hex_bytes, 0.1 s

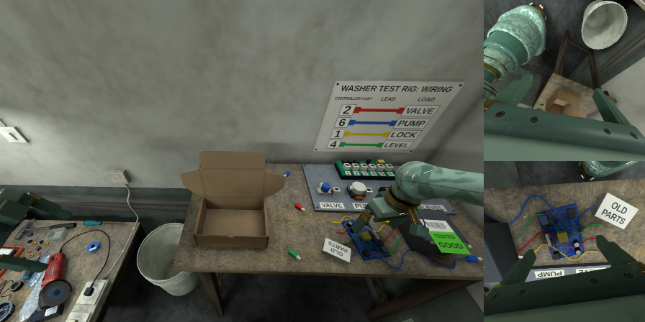R 396 535 299, -1 100 1, -99 -1 -14, 110. L -409 408 200, 41 91 10, -24 0 97, 110. Base. Head -13 42. Camera 614, 0 67 74, 100 0 0

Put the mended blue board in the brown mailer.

8077F08E57FF8007F7000800800800800800800000800800800800800
